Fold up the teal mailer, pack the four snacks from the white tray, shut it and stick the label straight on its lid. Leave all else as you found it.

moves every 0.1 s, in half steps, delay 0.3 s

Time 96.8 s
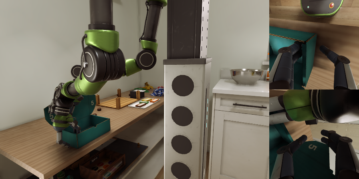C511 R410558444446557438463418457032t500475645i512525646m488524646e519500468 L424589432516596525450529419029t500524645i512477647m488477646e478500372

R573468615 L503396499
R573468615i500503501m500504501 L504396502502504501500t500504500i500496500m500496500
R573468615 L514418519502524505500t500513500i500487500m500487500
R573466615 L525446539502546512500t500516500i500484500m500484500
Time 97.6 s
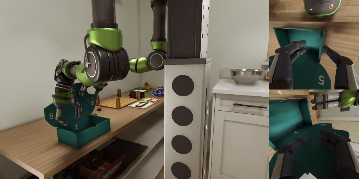C511 R433547480446556437464417457032t500475646i512524646m488524646e533500467 L426564437516596523436528428054t500536646i512465647m488465647e481500368

R527468633500500500500 L540478560503574519500
R522468635498500499500 L540480560503574519500
R522468635 L542480561502574516500
R522468635498500499500 L542478561502574516500
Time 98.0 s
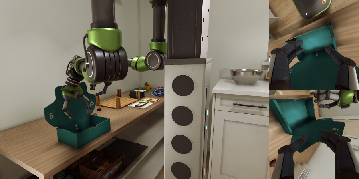C511 R442541503446556437464417458032t500475646i512524647m488524646e527500471 L434560448515598516408519466061t500540646i512461647m488461646e480500368

R523468636 L542478561502574516500
R522466633 L540478560504574517500
R522466633498502499500 L540478560504574517500
R522466633 L537478557504570517500
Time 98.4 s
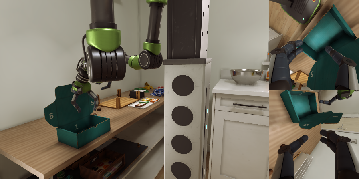C511 R445537525446555436464416459032t500475646i512524647m488524646e519498484 L440557458511599511401510507061t500540646i512461647m488461646e480500369

R522466633 L529484540502550512500
R521468626
R515476589500500500500
R509486547 L501500498502502501500
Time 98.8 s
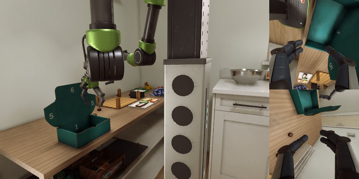C511 R449531548446554436463416460032t500475646i512524647m488524646e513493501 L446553468505599509411501545062t500540646i512461647m488461646e479500371

hold
hold
hold
hold
